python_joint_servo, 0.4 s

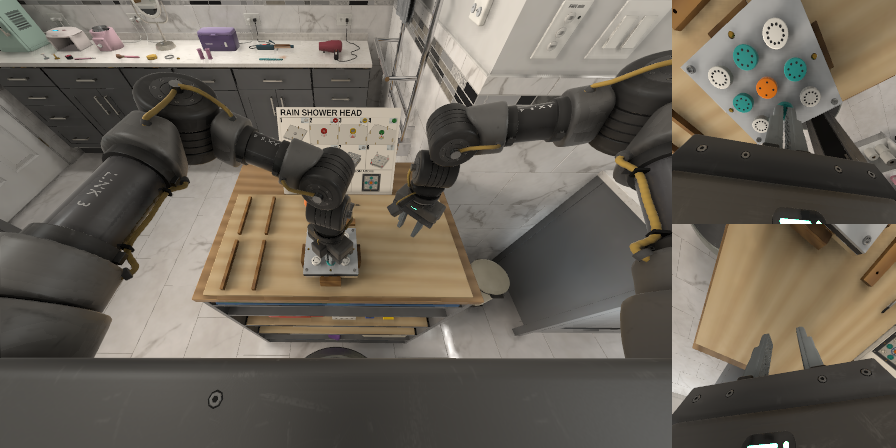R joints 101 28 -114 112 -69 2 38, 477 -200 135, 0 0 -100, 71 70 0, 35. L joints 94 0 -109 109 -71 -3 153, 402 14 99, 0 0 -100, -71 -70 0, 5. Torso joints 822. Base. Head 0 54. Camera 122 -1 648, 58 0 -81, 0 -100 0
right.servo_j([1.761, 0.483, -1.981, 1.957, -1.211, 0.040, 0.669])
right.gripper.move(0.035)
left.servo_j([1.635, -0.001, -1.900, 1.907, -1.239, -0.046, 2.667])
left.gripper.move(0.005)
torso.move(0.822)
base.move(0.000, 0.000, 0.000)
head.move(0.001, 0.949)

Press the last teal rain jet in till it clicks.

right.servo_j([1.760, 0.482, -1.982, 1.942, -1.210, 0.046, 0.656])
left.servo_j([1.599, -0.007, -1.924, 1.868, -1.224, -0.070, 2.634])
left.gripper.move(0.008)
torso.move(0.820)
